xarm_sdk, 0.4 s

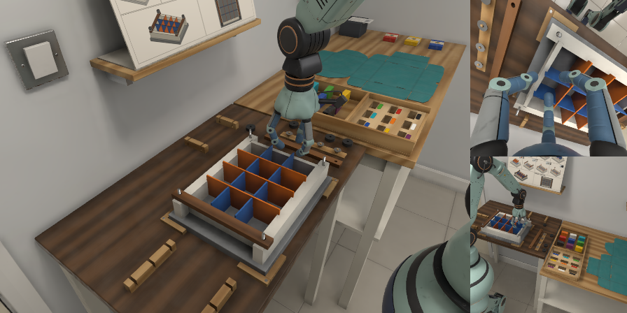R 360 -147 110, -1 -2 -100, 4 100 -2, 40, tips 0 -28 147, 24 14 146, -24 14 146. Base. Camera 115 436 554, 46 -65 -61, -82 -57 -2
arm.set_servo_cartesian([360.4, -147.1, 110.4, -178.6, -0.5, 177.9])
arm.set_gripper_position(240)
arm.move_thumb(0.0, -28.1, 146.8)
arm.move_index(24.4, 14.1, 146.5)
arm.move_middle(-24.1, 14.0, 146.3)
base.move(0.0, 0.0, 0.0)

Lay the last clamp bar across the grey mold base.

arm.set_servo_cartesian([374.9, -238.4, 61.6, -179.6, -0.4, 177.8])
arm.set_gripper_position(239)
arm.move_index(24.6, 14.2, 146.5)
arm.move_middle(-24.2, 14.8, 146.5)
base.move(0.1, 0.0, 0.0)
